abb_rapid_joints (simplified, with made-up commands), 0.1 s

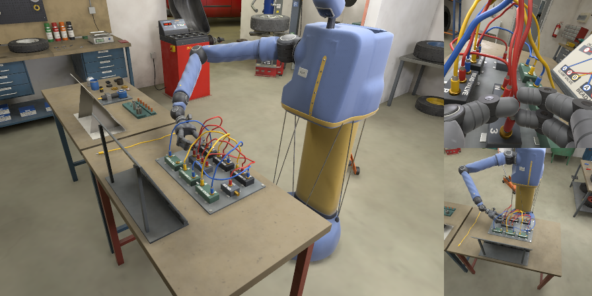R joints 76 59 -99 103 -6 28 142, 795 -129 94, 22 94 -27, 96 -15 24, 0, tips 0 -10 158, 15 7 160, -15 7 159. Torso joints 697. Base. Camera 1446 938 830, -52 -68 -51, -80 60 1
MoveAbsJ [75.7,59.5,-99.3,103.3,-6.2,28.4,141.8], v10, fine, tool0;
g_MoveTo 0.0;
Set_thumb [0.0,-10.3,158.1];
Set_index [15.2,7.5,159.9];
Set_middle [-15.2,6.7,158.9];
Set_torso [697.0];
Set_base [0.0,0.0,0.0];

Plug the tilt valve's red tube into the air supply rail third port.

MoveAbsJ [75.0,59.4,-98.9,103.1,-6.4,28.6,141.5], v40, fine, tool0;
Set_thumb [0.0,8.2,144.7];
Set_index [15.2,-9.3,149.6];
Set_middle [-15.2,-6.9,150.0];
Set_torso [698.1];
